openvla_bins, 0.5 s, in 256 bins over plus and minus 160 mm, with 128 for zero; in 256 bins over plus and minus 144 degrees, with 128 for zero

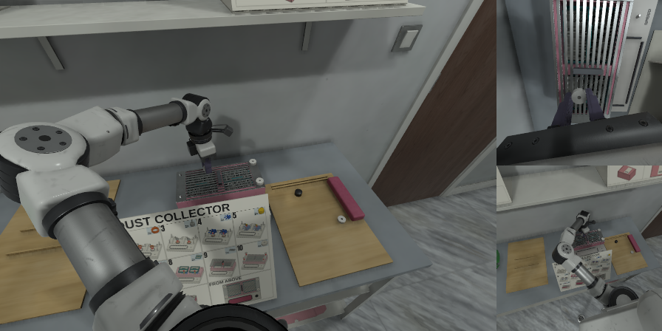R -141 5 753, 0 72 69, 46 61 -64, 25. Base. Camera 673, 0 -72 -70

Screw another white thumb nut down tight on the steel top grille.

64 120 141 128 117 118 35 128 128 128
